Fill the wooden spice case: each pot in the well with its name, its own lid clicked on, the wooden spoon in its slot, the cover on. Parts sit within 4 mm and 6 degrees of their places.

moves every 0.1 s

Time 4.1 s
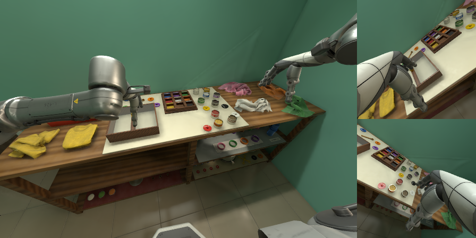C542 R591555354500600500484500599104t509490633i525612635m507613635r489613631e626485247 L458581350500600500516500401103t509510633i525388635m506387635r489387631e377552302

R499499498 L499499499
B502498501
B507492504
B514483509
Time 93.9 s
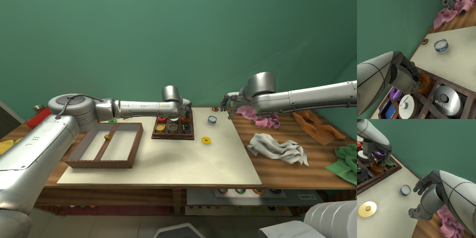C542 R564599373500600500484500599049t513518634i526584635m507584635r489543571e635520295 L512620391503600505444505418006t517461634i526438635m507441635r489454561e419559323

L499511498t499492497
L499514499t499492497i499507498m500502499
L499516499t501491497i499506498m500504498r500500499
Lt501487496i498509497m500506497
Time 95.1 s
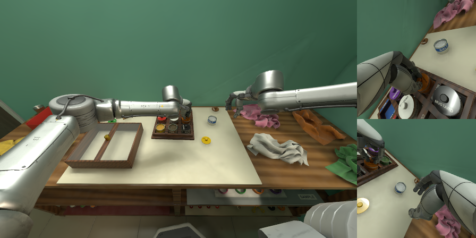C542 R572598375499600500484500599049t513518634i526584635m507584635r489543571e637521290 L512620391503600504444505417007t517461633i526435636m507440635r489454560e419559323

R524498501 L499487497t500501500i500499500m500498500
R515502500 L502477494501499500500t499503500i500497500m500496500
R506503499500500499500 L512476482501497500500t499508500i500493499m500491500r500501503e506486503
L524484469500496500500t498511500i500491499m500488500r500503506
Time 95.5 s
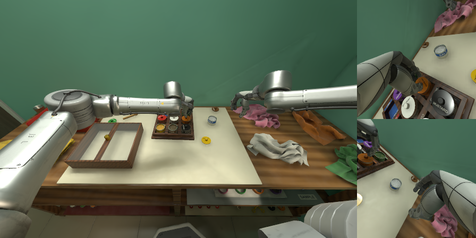C542 R579598375500600500484500599049t513518634i526584635m507584635r489543571e640521286 L515613387503600505446506416019t516467633i526430635m507433635r489455562e419555323

L532498461500495500500t498510501i500492500m500489501r500502508
L534511459500494500500t499505500r500501506
L534519458500494500500t500502500r500500505
L533521459500494500500m500499500e530519502
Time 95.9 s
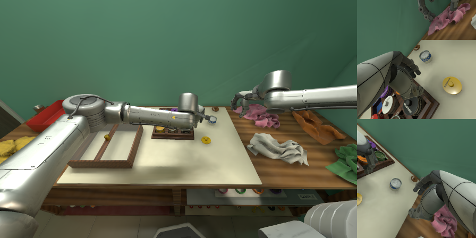C542 R578598375500600500484500599049t513518634i526584635m507584635r489543571e640521286 L529617370502600505453506412033t515474634i526424636m507424636r489456570e427560324

L530520463500495500500r500500502e530517501
L526518468500496500500e525518499
L518515477500497499500e518517498
L511512485e512512498
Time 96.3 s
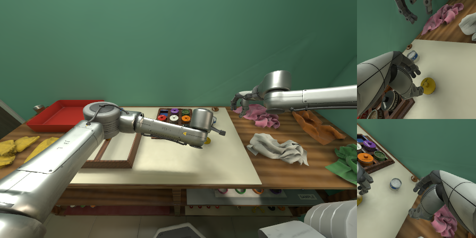C542 R578599375500600500484500599049t513518634i526584635m507584635r489543571e639521286 L539625359503600506459506409033t515474634i526424636m507424635r489456571e437567324

L504507492500499500500e507506499
L500502497e504501500
hold
hold
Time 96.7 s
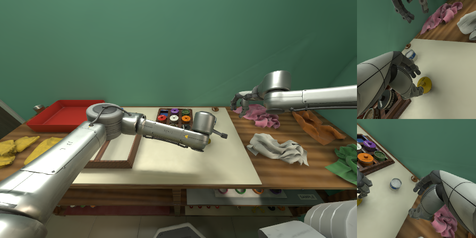C542 R578599375500600500484500599049t513518634i526584635m507584635r489543571e640521286 L540626358502600506459506409033t515474634i526424636m507424635r489456571e439569324

L499508499t500498501i500505500m500504500
L499515499t501494501i500508500m500507500
L499516499t501491501i500511500m500510500
L500511499t502490500i500506500
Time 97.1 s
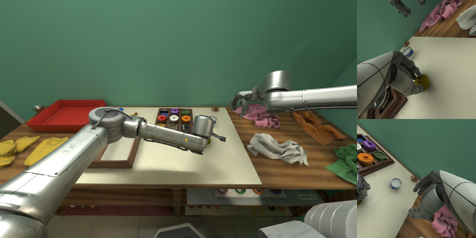C542 R578599375500600500484500599049t513518634i526584635m507584635r489543571e640521286 L540632358502600505459506409018t516467635i526434636m507433636r489456571e439572323

L500507499t501495500i500506500m500506500
L499503499t501495500m500505500
Lt501494498i499504499m500503499
Lt501488496i498506497m499505497r500500497
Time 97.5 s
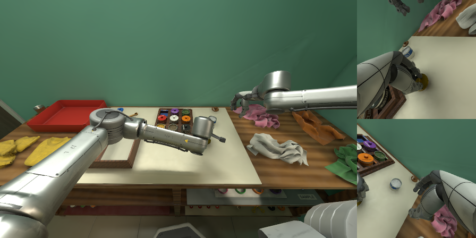C542 R578599376500600500484500599049t513518634i526584635m507584635r489543571e640521287 L540633358502600505459506409008t516462634i526437636m507437636r489456571e439573324

Lt502483494i498508497m499507496
L499500499t501485495i499508497r500500497
L499491499t501486495m500507497r500500497
L499479499t501486495r500500497
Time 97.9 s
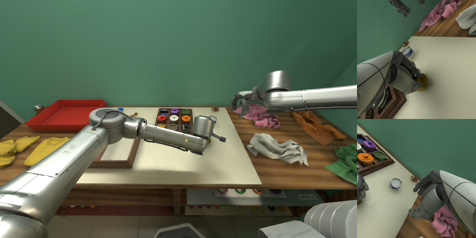C542 R578599375500600500484500599049t513518634i526584635m507584635r489543571e640521286 L540631358502600505459506409005t517460633i526439635m506438635r489456567e439573323

L495463500t500489496i498506498m500506498r500500497e495475505
L488454501t500492497i498505498m500505498r500499497e487469505
L475455505t500491497r500499497e475470503
L461465508t500488496i499507498r500499497e465475500
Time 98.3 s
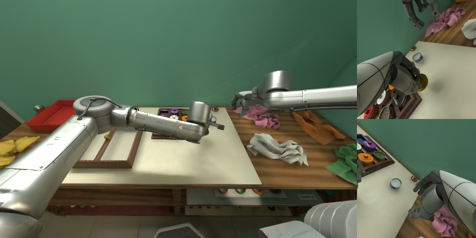C542 R578599375500600500484500599049t513518634i526584635m507584635r489543571e639521287 L533614359503600506459506409006t517461633i525439635m507438635r489455563e433562325

L451479510t500486496m500506498
L446490511t500486495m500507497r500499498
L444497512t500486495i498507497
L443499512t500486495r499499499e451495485
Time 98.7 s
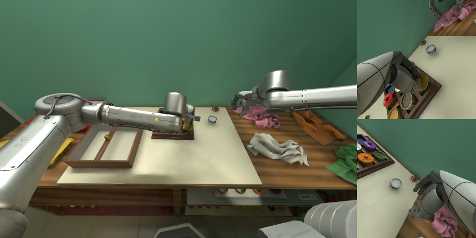C542 R578598375500600500484500599049t513518634i526584635m507584635r489543571e640521286 L511610364503600506459506409005t517460634i526439635m507438635r489454560e413558322

L444499512t500486495
L444499512t500486495m499507497r500499500
L445501512t500486495
L448502511t500486495e463497479
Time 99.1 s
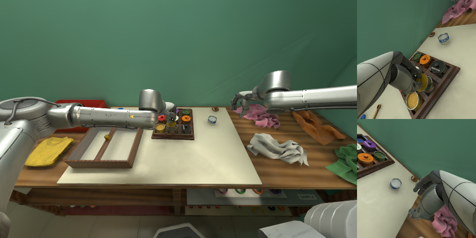C542 R578598375500600500484500599049t513518634i526584635m507584635r489543571e640521286 L488610370502600506459506409005t517460633i525439635m507438635r489453560e394556313

L454505509t500486495e468497480
L463508507t500486495e478499485
L475511505t499488496i499507498m500506497
L485511503t499490496i499506498
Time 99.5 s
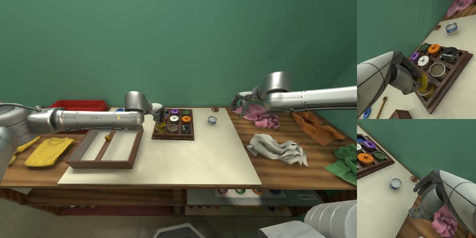C542 R579599376500600500484500599049t513518634i526584635m507584635r489543571e640521287 L475615373503600505459506409005t517460634i526439635m507438635r489453560e384557307

L493508500t499491497i499505498m500504498
Lt499491497
Lt499491497
Lt499491497i499505499
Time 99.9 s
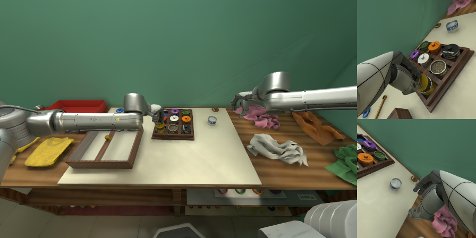C542 R579599375500600500484500599049t513518634i526584635m507584635r489543571e640521286 L474616373502600505459506409006t517461633i525439635m507438635r489453560e383558306

Lt499491497
L500503498t499491497
L501506498t499491497
L501508498t498491497
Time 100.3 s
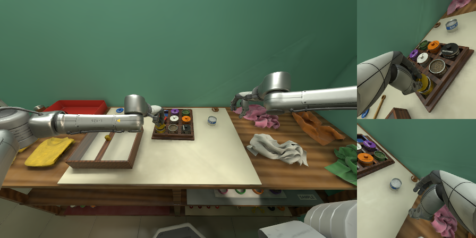C542 R579599375500600500484500599049t513518634i526584635m507584635r489543571e640521287 L474618373502600505459506409006t517461633i526439635m507438635r489453560e383559306

L500508499t498491497
L499508499t498491497
L499507498t498491497
L500507498t498491497
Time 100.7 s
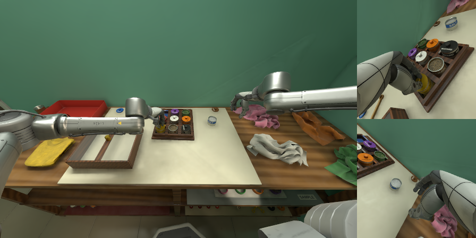C542 R579599376500600500484500599049t513518634i526584635m507584635r489543571e640521287 L474621373502600506459506409006t517460633i526439635m507437635r489453560e383561306

L500510498t498490497i499505498
L500513499t498488496i499506497m500505498
L499515499t501486495i499507497m500506497
L499516499499500500500t501486495i498508497m500507497
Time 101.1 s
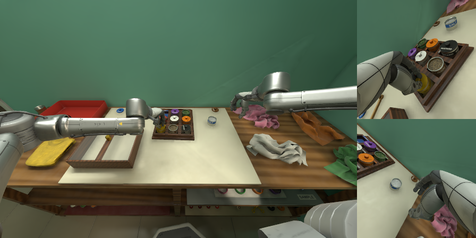C542 R579599376500600500484500599049t513518634i526584635m507584635r489543571e640522288 L474622374502600506459506409005t517459633i526438635m507437635r489453560e383563307

Lt501486496
Lt501487496m499508497
Lt501487496
R498501502t500498500i500502500m500502500 Lt501486496
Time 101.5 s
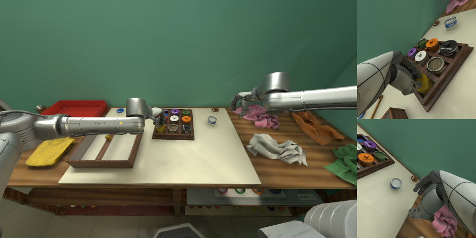C542 R579599376500600500484500599049t513518634i526584635m507584635r489543571e640522288 L474622374502600505459506409005t517459633i526438635m506437634r489453560e384562307

R493505507500501500500t499495500i500505500m500505500 Lt501486496
R486511513t499491500i500508500m500508500 Lt501486496
R477519520500501500500t498491500i500509500m500509500 Lt501487495
R471524526500502500500 Lt501487495
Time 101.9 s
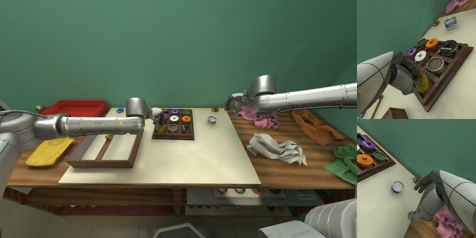C542 R572605383500600500486500599068t512509634i526593635m507593635r489543571e636523297 L474622374502600505458506409005t517459633i526438635m506437635r489453560e384562307

R468527528500503500500 Lt501487496
R468527528501503500500e472513541 Lt501486496
R472525525501502500500 Lt501486496
R476522521501502500500 Lt501486496
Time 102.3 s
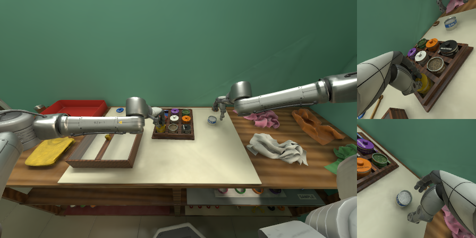C542 R560616393500600500489500599071t512508634i526595635m507595635r489543571e625528313 L474621374502600505458506409005t517460633i525439635m506437634r489453560e384562307

R484518514 Lt501486496
R491514508 Lt501486496
R496507504 Lt501486495
Lt501486495
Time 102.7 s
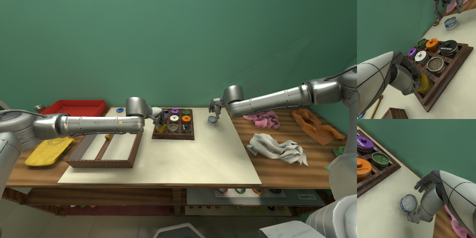C542 R556621396500600500490500600071t512508634i526595635m507595635r489543571e621532319 L474621374502600505458506409005t517459633i525439635m506437634r489453560e384562307

Lt501486495
Lt501486496
Lt501486496
Lt501486496
R500501501 Lt501486496
Lt501486496
R500501501 Lt501486495
Lt501486495
Lt501486495
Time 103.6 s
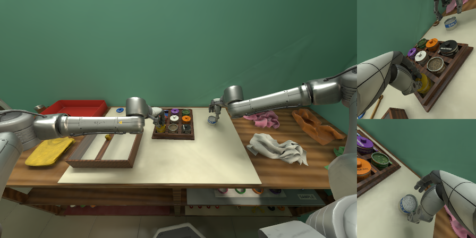C542 R556621397500600500490500600071t512508634i526595635m507595635r489543571e621533319 L474621374502600505458506409005t517459633i526438635m506437635r489453560e384562307

Lt501486496
R500505501t501505500i500496500m500497500 L499511499t500493498i499504499m500504499
R500515501t501508500i500493500m500493500 L499503499t500500501i500501500m500501500
R500520500t502511500i500490500m500490500 L500500499t500501500i500499500m500499500
R500517499t502510500i500490500m500489500 L500499499
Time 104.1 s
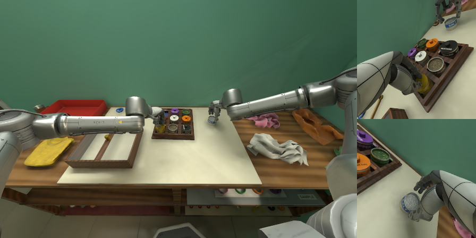C542 R556626396500600500490500600057t513515634i526588635m507588635r489543571e620536319 L474620373502600505459505409007t517461633i526438635m506437635r489453560e383561306

R500510498t500502500i500499500m500499500 L498494498t500501500i500498500m500498500e499494500
R499505498t500505500i500499500m500500499r500500498 L496483498t500501500e498487500
R499502498t500511499i499496500m500498499r500500497 L485478502500498500500t499505500i500495500m500495500e493483496
Rt500514498i499494500m500495499r500500497 L467483508500497500500t498510500i500490500m500491500r500502505e484486488
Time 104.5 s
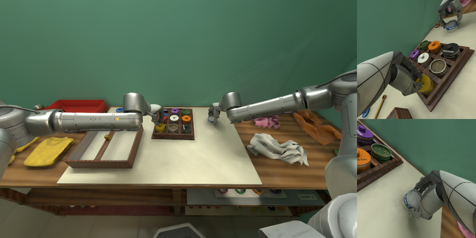C542 R556629396500600500490500600049t514520634i526585636m507584635r489543570e620538319 L472615373502600505460505409011t516463633i526435635m506434635r489453560e382557305

Rt500512498i499493499r500500497 L452492513500495500500t498511501i500489500m500491500r500503507e478489482
Rt501516497i499488498m500491498r500500497 L446498515500494499500i500493500r500503507e478492481
R499494499t501516497r500500497 L446500515500494500500r500501506
R499484499500501500500t501516497r500500497e496487501 L447500514501494500500m501499500
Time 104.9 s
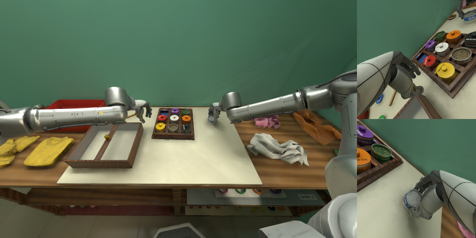C542 R556628396500600500490500600047t514521634i526584635m507583635r489544566e621537319 L451613380502600505467505406032t515473634i526425635m506425635r489457569e373552297

R494473500500504500500t501516497m500493499r500501497e494482502 L447500514501494500500t500501500
R483463502500508500500t501516497r500501497e486481508 L447500514500493500500r500500501
R469464505500511500500t501516497r500501497e476484516 L447501514500493500500
R456472508500514499500t500516497r500501498e462488526 L447502514501493501500
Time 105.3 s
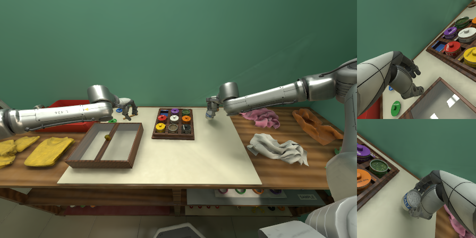C542 R550616397499600500500500600047t514521634i526584635m507582635r489545562e616530321 L429614386502600505476506403033t515474634i526425635m507425635r489456571e366550290

R448481509500515499500t500516497e452494532 L447502515501494501500
R445486510500516499500t500516497r500502499e447497532 L447502515500494500500
R445489510500516500500t500517497e440499531 L447503514500494500500
R445491509500517500500t500517497e438501527 L449507513500494501500
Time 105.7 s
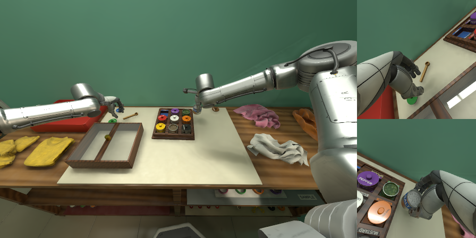C542 R528610402500600500523500597047t514521634i526584635m507582635r489547560e596527333 L407615392501600505484506401033t515474634i526425635m507425635r489457571e363549285

R445490509501517500500t500517497e435502523 L455512512501494501500
R445490509501517500500t500517497e433504519 L463519510501495500500
R446490509500516499500t500517497e432505514 L476521506501496500500
R446491509500516500500t500517497e429508510 L488520503
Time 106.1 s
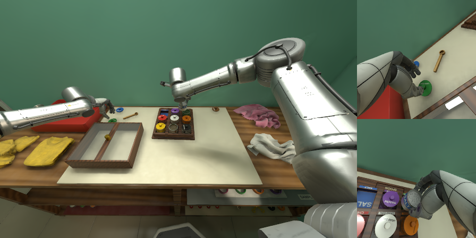C542 R505606406500600499546500589047t514521634i526584635m507582635r489547560e569528341 L391622397501600506491506401033t515474634i526425635m507425635r489457571e364552285

R448493509501515500500t500517497e430511505 L496514500
R449496509501514500500t500517497e427517501
R454501508501513500500t500517497e433522496
R462509506501511500500t500517497e439526493
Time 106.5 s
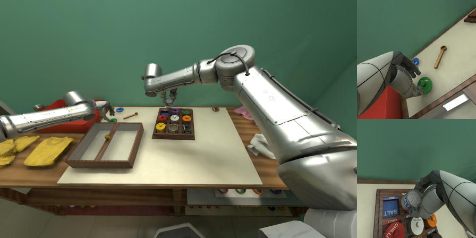C542 R484605410500600499564500577047t514520634i526584635m507582635r489547560e541533341 L390626397501600506492506401033t515474634i526425635m507425635r489457571e364554285

R475514504501507500500t500517497
R488515502501504500500t500517497
R497511501t500517497
R501505499t500517497
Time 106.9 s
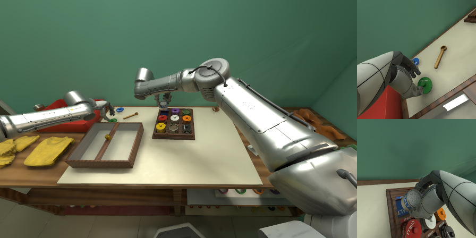C542 R476610411500600499570500572047t514520634i526584635m507582635r489547560e529540339 L390626397501600506492506401033t515474634i526425635m507425635r489457571e364554285

Rt500517497
Rt500517497
Rt500517497
Rt500517497
Rt500517497
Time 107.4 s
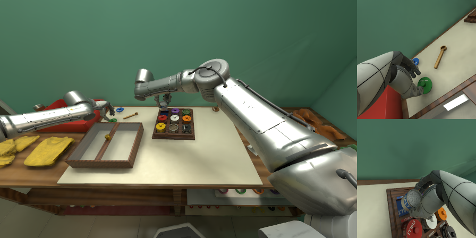C542 R476611411500600500570500572047t514520634i526584635m507582635r489547560e529540339 L390626397501600506492506401033t515474634i526425635m507425635r489457571e364554285

R503498498t499517497 L503499499
Rt499517497
Rt499517497
Rt499517497
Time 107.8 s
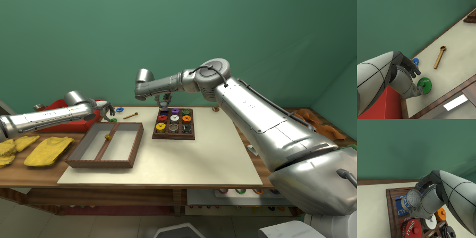C542 R476611411500600500570500572047t514520634i526584635m507582635r489547560e530540340 L391626397501600506492506401033t515474634i526425635m507425635r489457571e364554286

Rt499517497
Rt499517497
R502503498499501500500t499517497
R503508496499501499500t499517497m500493498
R502513496499500499500t499517497i500490499
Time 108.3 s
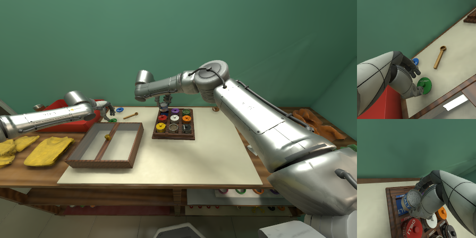C542 R477613411501600499570500571047t514520634i526584635m507582635r489547560e529541339 L391626397501600506492506401033t515474634i526425635m507425635r489457571e364554286

R502515498t499517497
R502514499t499517497i499490499
R502512499t499517497
R501512498t499517497
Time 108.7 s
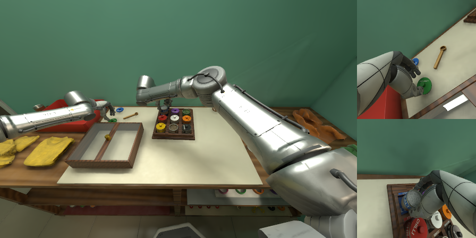C542 R477619411501600498570500571046t514520634i526584636m507582635r489547560e529545339 L391626397501600506492506401033t515474634i526425635m507425635r489457571e364554286

R501513498t499517497
R501512498t499517497
R502510499t499517497
R502508499t499517497
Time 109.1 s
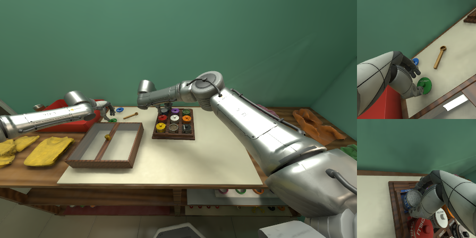C542 R477625411502600498570500571046t514520634i526584636m507582635r489547560e528549339 L391626397501600506492506401033t515474634i526425635m507425635r489457571e364554286

R502505499t499517497
R501502498t499517497e494504498
Rt499517497e494502498
Rt499517497
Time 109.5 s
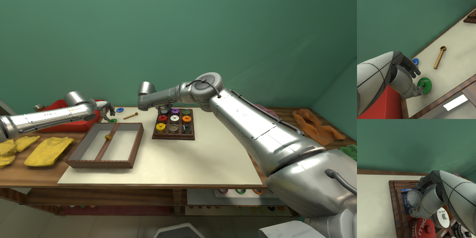C542 R477626411501600499570500571046t514520634i526584636m507582635r489547560e527550339 L390627397501600506492506401033t515474634i526425635m507425635r489457571e364555286

Rt499517497
Rt499515497i499491499m500494499
Rt500507499i500496500m500497500 L501504499t501496500i500504500m500503500
R501499499t500499500i500501500m500501500 L501513498t501493500i500507500m500507500
L501516498t502490500i500510500m500510500
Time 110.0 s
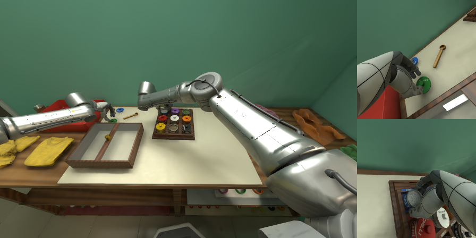C542 R477626411501600499570500571048t513519634i526584636m507583635r489547560e527550339 L390629397501600506492506401026t515471634i526428635m507428635r489457571e364556286

R501498499i500501500 L501513499t502490500i500510500m500510500
R503489498t500499500i500501500m500501500 L501507499t500497499i499502499m499501499
R505477498500499500500t500498500i500502500m500502500 L501503499t500502500i500501500m499500500
R517468494500495500500t499494500i500505500m500506500r500499502 Lt500499500i500502500m500503500
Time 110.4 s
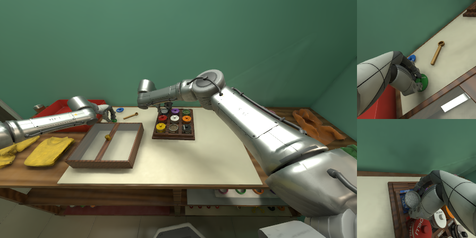C542 R477623410501600499570500572051t513518634i526586636m507584635r489547560e529547340 L390633397501600506492506401012t516463634i525436635m507435634r489457571e365559286

R532466489500491500500i499504500m500504500r500498505e548465509 Lt500499501m500503501
R546472485500489501500i499501500r500499506e563463507 Lt500498501m500503500
R552481483499487501500t500499500r500499506 Lt500499500
R555487481499486500500r500499505 L503495499t500493498i499504499m500504498r500500498
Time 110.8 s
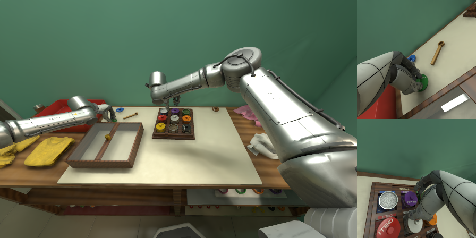C542 R491611406501600500560499580060t512513634i526589636m507588635r489545566e554532343 L390632397501600506492506401009t516463634i526438635m507436636r489457571e365559286

R556490481499486500500r500498504 L506485499t501487495i499507497m500507496r500500497
R557490480499485500500r500499503e566484488 L519476501500499501500t501485494i498507497m500507496r500500497
R557490480499485500500e566484482 L536474502t501485495i498508497m499508497r500500497
R557490480499485501500 L550479503t501486495r500500497
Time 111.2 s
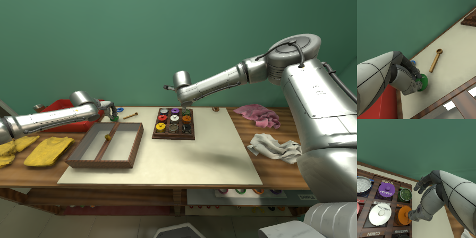C542 R516606397501600500539499592060t512513634i525589636m507588635r489543571e583525337 L398625398500600506493506400006t517461633i525439635m507438634r489456567e366556288

R557491481499485501500 L554485505t501486495r500500497
R556491481499485500500 L556490505t501486495m500507497r500499497e521501525
R555491481500484500500e559494463 L557490505t501486495r500499497
R555490480500485500500e555494459 L556489504t500486495r500499497
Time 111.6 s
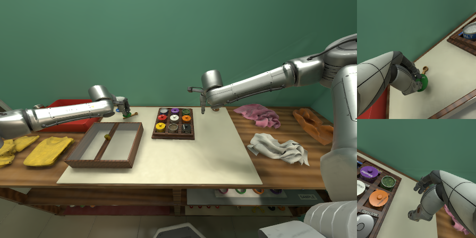C542 R539602390501600500518499598060t512513634i525589636m507588635r489544571e609521324 L420620400500600506493506400005t517461633i525439635m506438635r489456563e372555296

R555489480499486500500e551495456 L556489504t500486495
R555491480499486500500e547498453 L556491504t500486495r500499498
R554491482499486501500e542498451 L556490505t500486495
R551493483499488501500e534499454 L555490505t500486495i499507498r500498499
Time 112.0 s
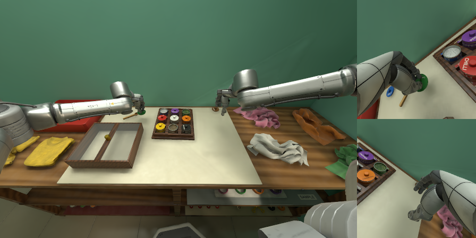C542 R561599382500600500497500600060t512513634i525589636m507588635r489544571e630520303 L444616403500600506493506400005t517461633i525439635m506438635r489455561e383556306

R546494484500490500500 L555490505t500486495
R535497486500493500500 L555490504t500486495
R525501490500496500500 L555490504t500486495
R513502495500498500500 L555490504t500486495e543500520
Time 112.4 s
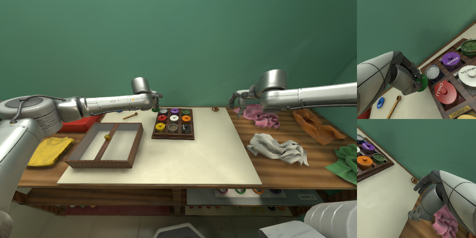C542 R577598377500600500485499599060t512513634i525589636m507588635r489544571e639521288 L467613405500600506493506400005t517461633i525439635m506438635r489453560e399556316

R505501498 L555490505t499486495e546498519
L555490505t499486495e546496516
R499499498e498503502 L555491504t499486495e548497515
L554492504t499486495e551500512
